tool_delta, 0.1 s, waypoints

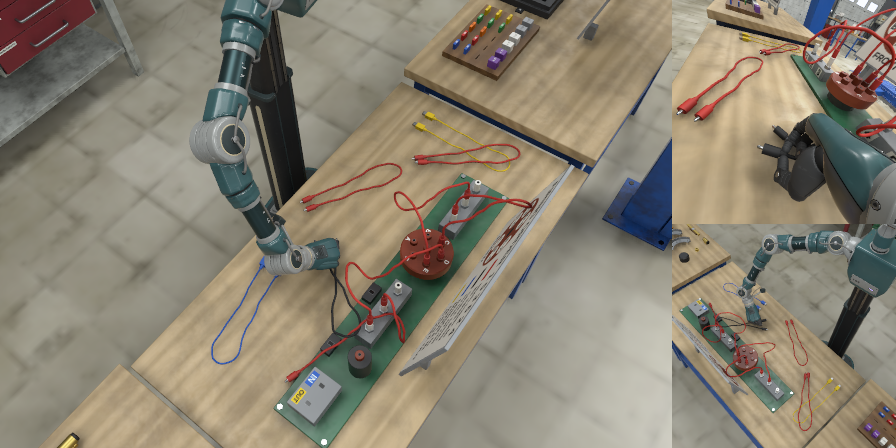R -104 1366 758, -9 94 32, 94 -2 34, 0, tips 18 36 106, 19 54 108, 6 45 62, -10 41 56, -22 42 51. Base. Camera 2181, -4 85 53, 100 5 0

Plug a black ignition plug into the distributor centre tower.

R509499483499500500500t501508496i502492495m500500500r500502499l501499500 B500500500
